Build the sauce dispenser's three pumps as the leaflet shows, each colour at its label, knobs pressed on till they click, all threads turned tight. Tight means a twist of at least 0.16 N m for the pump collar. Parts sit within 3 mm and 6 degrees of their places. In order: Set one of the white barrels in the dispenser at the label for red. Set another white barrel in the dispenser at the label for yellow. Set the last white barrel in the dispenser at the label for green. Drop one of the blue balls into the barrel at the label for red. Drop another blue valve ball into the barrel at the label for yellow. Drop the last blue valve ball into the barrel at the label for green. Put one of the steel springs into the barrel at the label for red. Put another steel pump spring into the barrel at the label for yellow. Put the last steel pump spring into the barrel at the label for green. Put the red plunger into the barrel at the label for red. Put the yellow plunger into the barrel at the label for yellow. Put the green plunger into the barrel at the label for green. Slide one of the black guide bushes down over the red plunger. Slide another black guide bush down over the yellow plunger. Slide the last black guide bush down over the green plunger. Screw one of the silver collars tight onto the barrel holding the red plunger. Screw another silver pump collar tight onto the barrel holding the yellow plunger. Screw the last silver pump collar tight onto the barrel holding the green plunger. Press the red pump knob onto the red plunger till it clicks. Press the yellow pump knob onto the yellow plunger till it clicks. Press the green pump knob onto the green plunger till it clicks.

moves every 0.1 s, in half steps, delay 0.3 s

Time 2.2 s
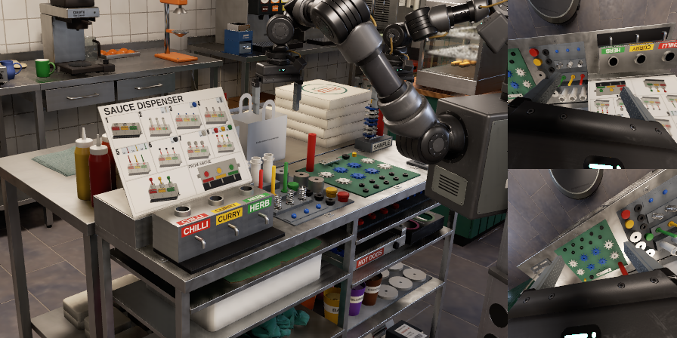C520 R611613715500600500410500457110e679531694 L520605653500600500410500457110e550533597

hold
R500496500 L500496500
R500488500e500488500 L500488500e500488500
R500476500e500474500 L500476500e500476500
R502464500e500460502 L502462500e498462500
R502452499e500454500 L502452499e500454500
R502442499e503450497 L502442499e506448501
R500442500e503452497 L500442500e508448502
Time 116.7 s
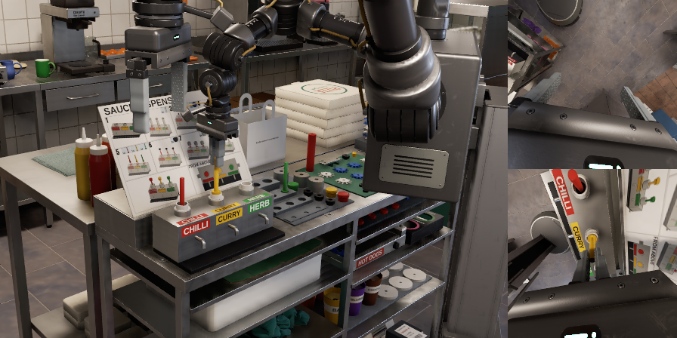C520 R482634624500600501431499573010e521539662 L471559459500600500470500404110e533487443

hold
R500520500
R500536500
R500542502
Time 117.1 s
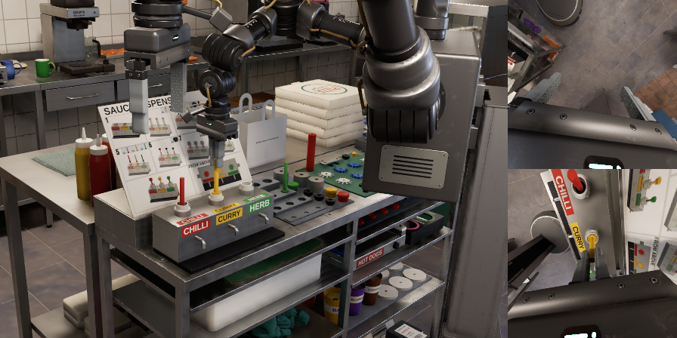C520 R482634624500600501431500573010e521539662 L471559459500600500470500404110e533487443

R500540502
R500532502
R500528500
hold
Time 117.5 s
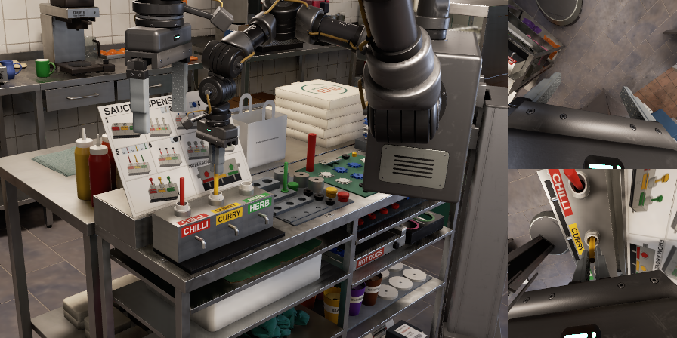C520 R482639624500600501431499573010e520542661 L471559459500600500470500404110e533487443

hold
hold
hold
R500508500
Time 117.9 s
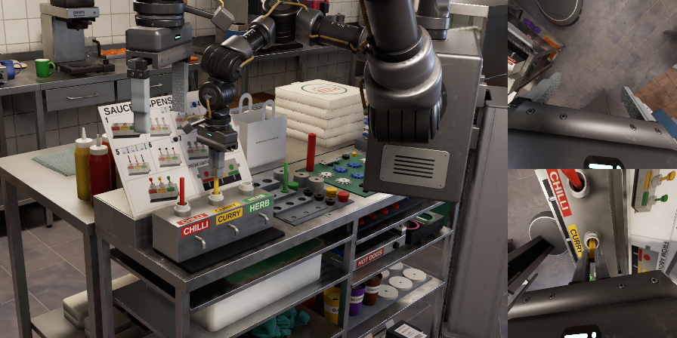C520 R482642624500600501431499573010e520544661 L472559459500600500470500404110e533487443

R500502500500500498518
R500500500
hold
hold
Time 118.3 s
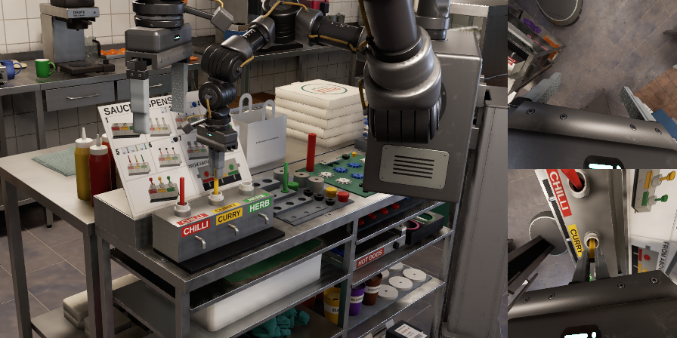C520 R482642624500600501431499573010e520544661 L471559459500600500470500404110e533487443

R502498500
hold
R500496500
R500480500
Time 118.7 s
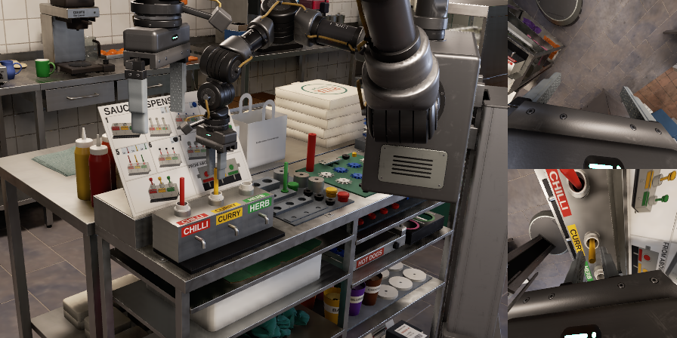C520 R481642624501600501431500573028e520544661 L471559459500600500470500404110e533487443

R501458502
R509428515
R521416532e537434532
R541442566
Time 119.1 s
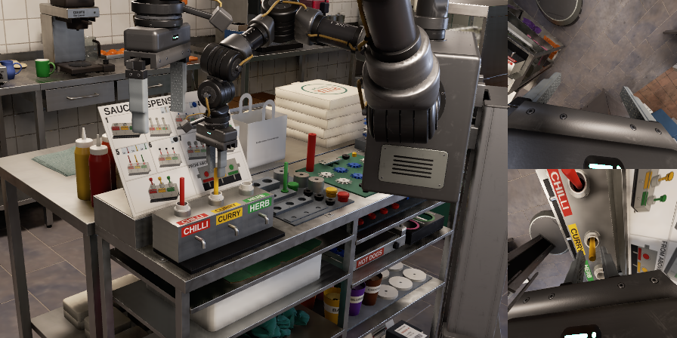C520 R481639624501600501431500573028e520544661 L471559459500600500470500404110e533487443

R562488596
R574528618500500500500
R575542626
R575552626
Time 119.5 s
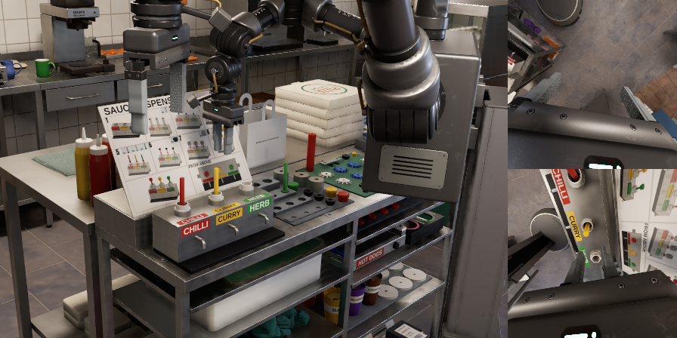C520 R487627632501600501431499573028e526533667 L471559459500600500470500404110e533487443

R574554622498500500500e590532587
R574550616
R573544613e599540574
R575542618e606550570
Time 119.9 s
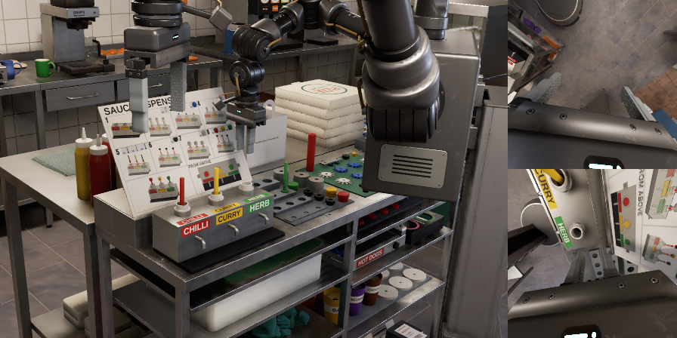C520 R501635656500600501431500573028e542538687 L471559460500600500470500404110e533487443

R578544625
R574548622e605550549
R571550613e597548539
R556540590
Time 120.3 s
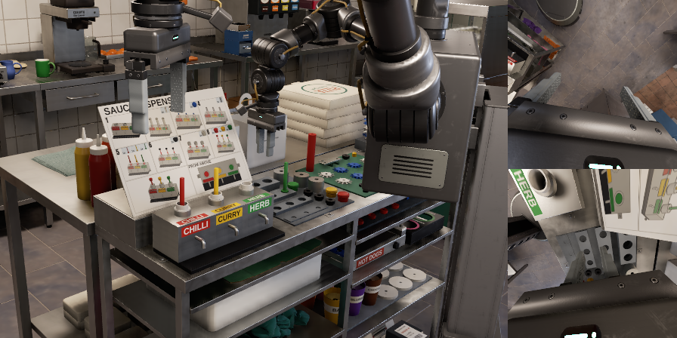C520 R516644679500600500431500572028e561546702 L471559459500600500471500404110e533487443

R544526571
R528516546
R518510527
R507504512
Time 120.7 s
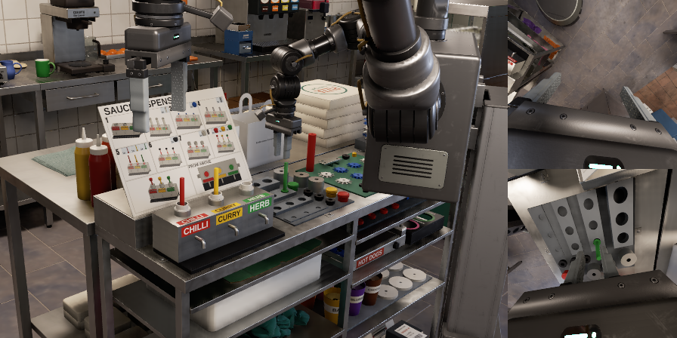C520 R529653700500600500431500572028e580554710 L471559460500600500470500404110e533487443

R503500505500500502500
hold
hold
R498500500
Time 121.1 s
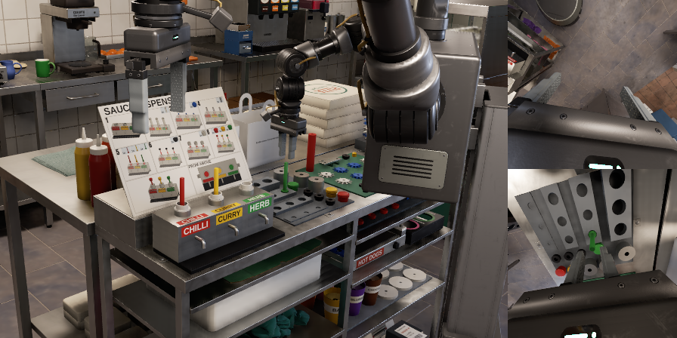C520 R532654705500600500431500572028e585556711 L471559459500600500470500404110e533487443

hold
hold
hold
hold
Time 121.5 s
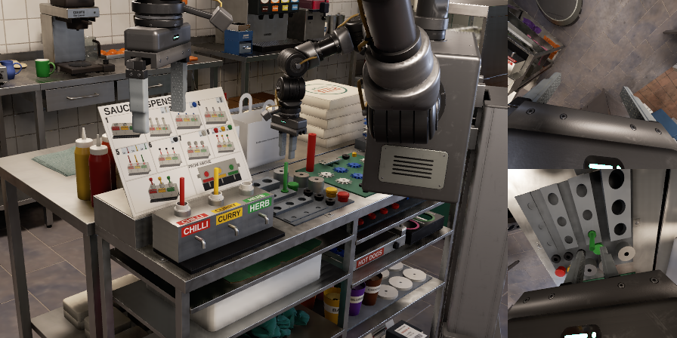C520 R532654705500600500431500572028e586556711 L471559459500600500470500404110e533487443

R500516498
R500532498e496524501
R500540498
R502538500
R500532500
